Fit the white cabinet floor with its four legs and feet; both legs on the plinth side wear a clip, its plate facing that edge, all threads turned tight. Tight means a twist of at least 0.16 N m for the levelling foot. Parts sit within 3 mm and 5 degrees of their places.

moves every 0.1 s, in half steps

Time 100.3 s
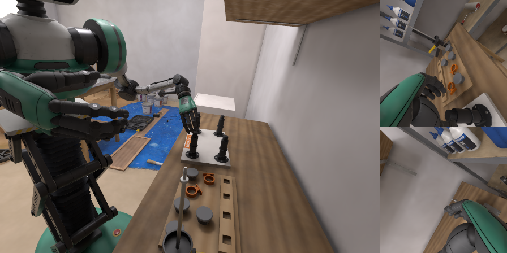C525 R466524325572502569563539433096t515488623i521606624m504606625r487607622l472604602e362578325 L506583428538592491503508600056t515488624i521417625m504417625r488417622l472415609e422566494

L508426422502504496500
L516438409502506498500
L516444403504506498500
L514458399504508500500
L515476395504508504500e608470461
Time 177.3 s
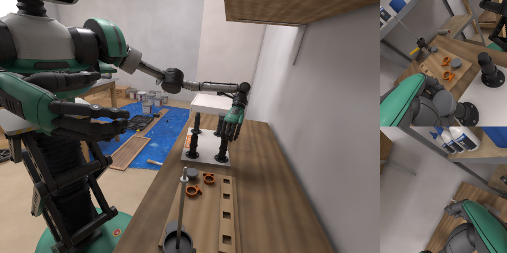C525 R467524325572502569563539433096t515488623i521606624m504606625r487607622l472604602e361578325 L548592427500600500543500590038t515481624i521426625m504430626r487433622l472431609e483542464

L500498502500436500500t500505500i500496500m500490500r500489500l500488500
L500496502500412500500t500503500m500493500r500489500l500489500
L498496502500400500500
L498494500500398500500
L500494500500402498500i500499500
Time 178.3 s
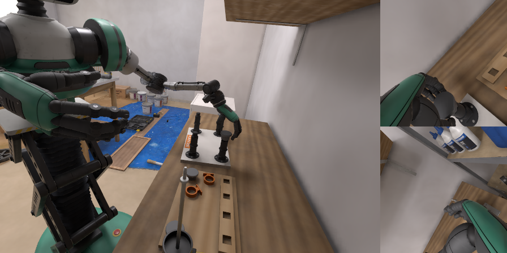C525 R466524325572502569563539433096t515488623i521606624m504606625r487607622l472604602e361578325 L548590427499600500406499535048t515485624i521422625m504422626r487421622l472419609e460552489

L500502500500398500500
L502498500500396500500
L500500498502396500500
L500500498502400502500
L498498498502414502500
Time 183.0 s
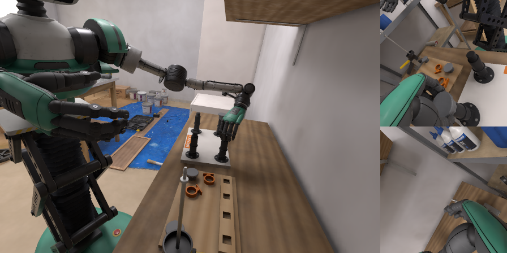C525 R467524325572502569563539433096t515488623i521606624m504606625r487607622l472604602e361578325 L548591427500600498565501576032t515479624i521431625m504433625r487437622l472435609e487538458

hold
L500502500502498500500t499489498i500509498m500504499
L500504502504496500500t500495499i500504499m500502499
L500504502504494500500t500501500i500499500m500499500
L500504502502490500500i500499500m500499500r500499500l500499500
L500504500500478500500t501501500i500498500m500498500r500497500l500497500
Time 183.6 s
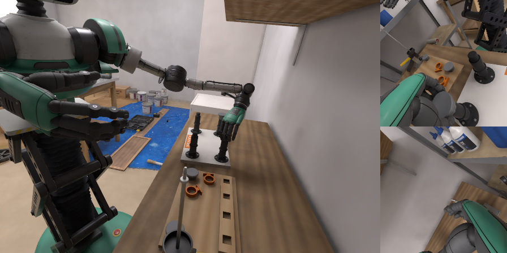C525 R466524325572502569563539433096t515488623i521606624m504606625r487607622l472604602e361578325 L548592427500600500562500579035t515481624i521430625m504432625r487437622l472435609e486539459

L500502500500464500500t501502500i500498500m500498500r500497500l500496500
L500500502500434500500t501505500i500495500m500495500r500494500l500494500
L500498502500406500500t500505500i500493500m500491500r500489500l500489500
L500494502500392500500t500502500r500488500l500488500
L500492500498390500500
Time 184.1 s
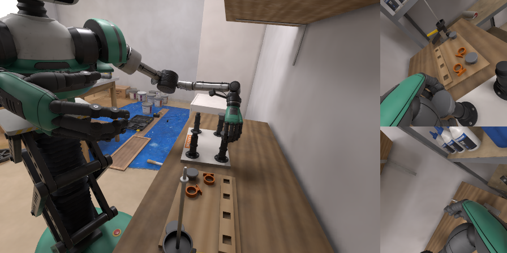C525 R467524325572502569563539433096t515488623i521606624m504606625r487607622l472604602e361578325 L548592427499600501501499600048t515486624i521422625m504423625r487425622l472422610e474547478

L500494500498394498500
L500494498498398498500
L500494498498406500500
L500496498498410500500
L500500500500406500500e484518501
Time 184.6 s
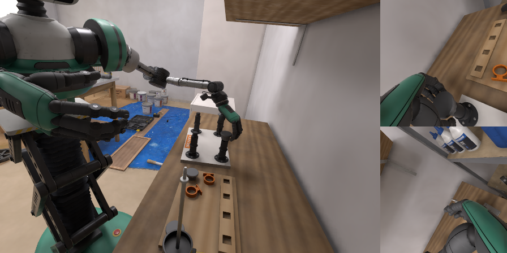C525 R466524325572502569563539433096t515488623i521606624m504606625r487607622l472604602e361578325 L548591427500600500422500562049t515485624i521421625m504422625r487421622l472419609e462545493

L500500500500400500500
L500500498500396500500
L500500498500392500500
L500500498500388500500
L500498498500390500500
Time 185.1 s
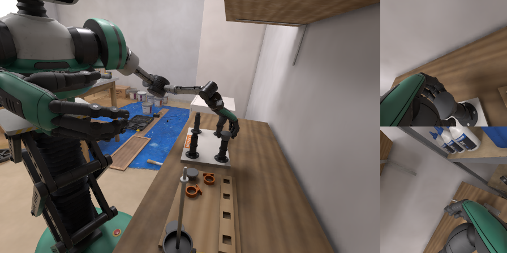C525 R467524325572503569563539433096t515488623i521606624m504606625r487607622l472604602e361578325 L548591427500600499404500472049t515485624i521421625m504422625r487421622l472419609e464556481

L498498498502410502500
L498500498502434502500
L498500498502464502500
hold
hold
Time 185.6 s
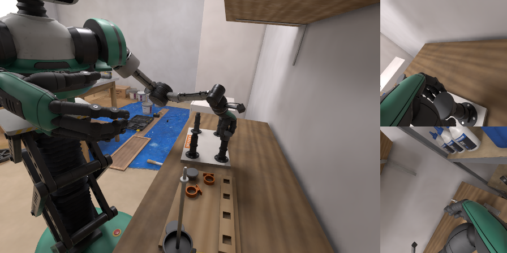C525 R467524325572502569563539433096t515488623i521606624m504606625r487607622l472604602e361578325 L548590427500600500429500429049t515485624i521421625m504422625r487421622l472419609e469560467

hold
Lt500497500i500503500m500503500r500503500l501502500
L500500500500502500500t500495500i500505500m500505500r500506500l501504500
Li500505500l500504500
L500500500500504500500t499496500i500505500m500505500r500506499l500504500
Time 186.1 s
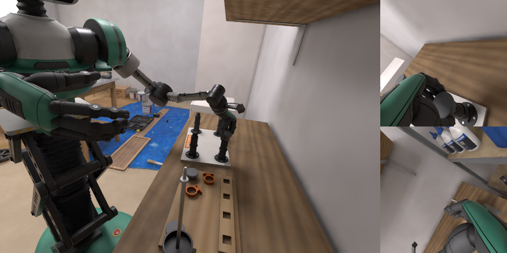C525 R467524325572502569563539433096t515488623i521606624m504606625r487607622l472604602e361578325 L548590427500600500428500430040t515481624i521426625m504427625r487427622l473423609e469560467

Lt499501500i500505500m500505500r500506499l500504500
L500500502500502500500i500501500m500505500r500506500l500504500
L500500502500502500500m500505500r500505500l500504500
L500500500500504500500m500505500r500505500l500504500
L498502500500508500500t500496500i500503500m501500500r500502500l500506500
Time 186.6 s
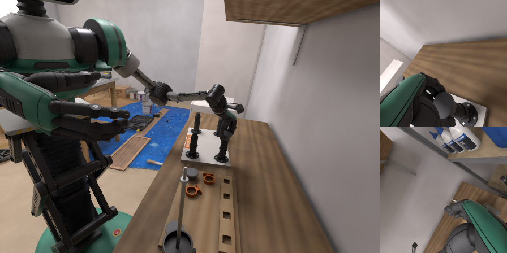C525 R467524325572502569563539433096t515488623i521606624m504606625r487607622l472604602e361578325 L548591427500600500426500433038t515483624i521428626m503432626r487435621l473429609e469560468

L498502500500514500500t501491499i500505499m501500499
L500502498500528500500t501489499i500506499m500501499
L500502500500546500500t500489499i500506499m500503499
L502504502500572502500i500506499m500504499
L502504502500594502500t500490498i500507498
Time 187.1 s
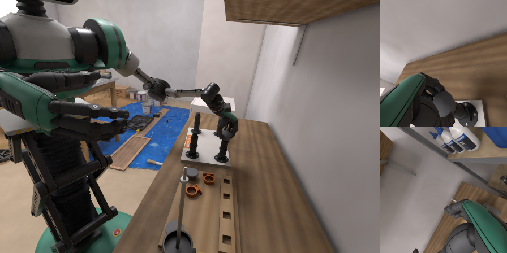C525 R466524325572502569563539433096t515488623i521606624m504606625r487607622l472604602e361578325 L548591427499600501405500470034t516479624i521430625m504432625r487435622l472433609e465558477

L500504500498604500500t500489498i499508498e475450586
L500504500498606500500t500487497i499508498m500504499
L500502500498604502500t500487497i499509498
L500502500500600502500m501505498
L500502500498594500500
